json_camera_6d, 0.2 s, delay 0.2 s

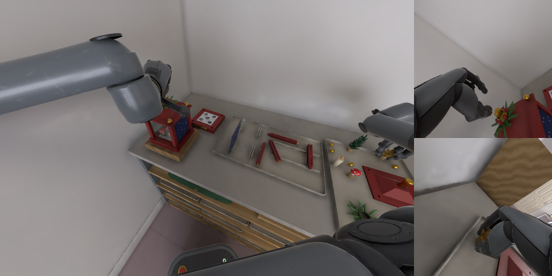R 775 72 599, 2 74 67, 96 18 -22, 15, tips 16 27 124, 24 58 125, 6 59 124, -13 40 59. L -142 -166 452, -24 2 97, -13 99 -5, 17, tips 17 -23 124, 25 -69 125, 6 -44 75, -13 -40 67. Base. Camera 517, 0 -69 -72
{"right": {"position": [0.775, 0.072, 0.599], "rotation": [0.284, -0.650, 0.705, 0.959, 0.181, -0.220], "gripper": 0.015, "thumb": [0.016, 0.027, 0.124], "index": [0.024, 0.058, 0.125], "middle": [0.006, 0.059, 0.124], "ring": [-0.013, 0.040, 0.059]}, "left": {"position": [-0.142, -0.166, 0.452], "rotation": [0.963, 0.141, 0.230, -0.133, 0.990, -0.052], "gripper": 0.017, "thumb": [0.017, -0.023, 0.124], "index": [0.025, -0.069, 0.125], "middle": [0.006, -0.044, 0.075], "ring": [-0.013, -0.040, 0.067]}, "base": [0.000, 0.000, 0.000]}

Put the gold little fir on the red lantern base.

{"right": {"position": [0.770, 0.019, 0.545], "rotation": [0.133, -0.672, 0.728, 0.991, 0.070, -0.117], "gripper": 0.001, "thumb": [0.017, 0.038, 0.122], "index": [0.025, 0.053, 0.123], "middle": [0.006, 0.056, 0.122], "ring": [-0.013, 0.041, 0.057]}, "left": {"position": [-0.142, -0.166, 0.452], "rotation": [0.963, 0.141, 0.230, -0.133, 0.990, -0.052], "gripper": 0.017, "thumb": [0.017, -0.023, 0.123], "index": [0.025, -0.069, 0.125], "middle": [0.006, -0.044, 0.075], "ring": [-0.013, -0.040, 0.066]}, "base": [0.000, 0.000, 0.000]}
